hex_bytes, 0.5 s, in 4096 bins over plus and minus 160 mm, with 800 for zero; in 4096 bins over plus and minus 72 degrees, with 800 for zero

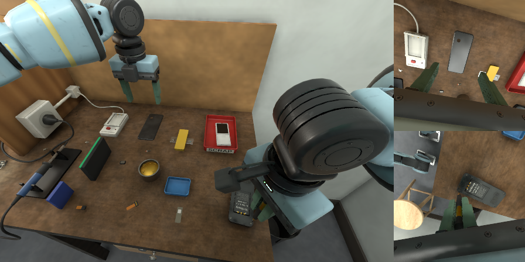R 117 322 119, -1 100 0, -41 0 91, 12. L -158 294 431, 0 100 -1, 99 0 -13, 76. Base. Head 8 45. Camera 410, 0 71 71, 100 0 0

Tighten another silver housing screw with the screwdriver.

7FF8007F67FF7FF1CBFFF8008008008008008004E8800800800800800
